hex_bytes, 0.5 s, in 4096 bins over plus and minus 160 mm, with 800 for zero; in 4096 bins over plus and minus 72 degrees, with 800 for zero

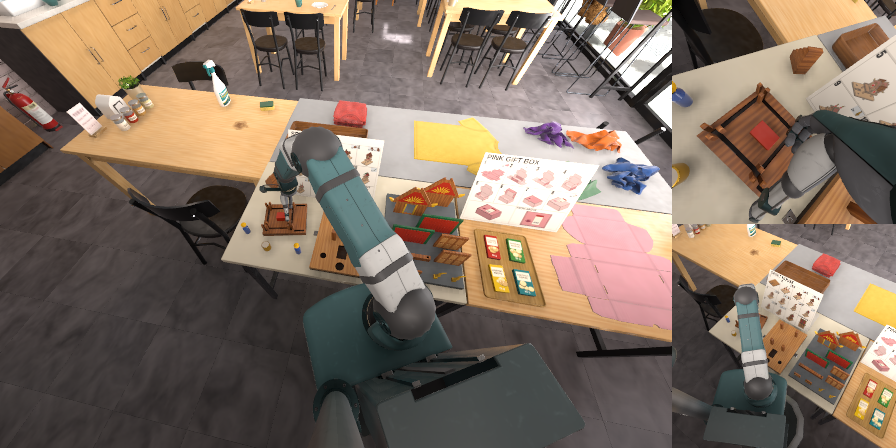R -204 793 553, -1 87 -49, -12 49 86, 67, tips 15 -12 123, 23 68 98, 5 70 103. Base. Head -17 58. Camera 864, 0 85 53, 100 0 0

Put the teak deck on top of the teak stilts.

97290C7D37DA8227F44D9800800800800800800800800800800800800800800
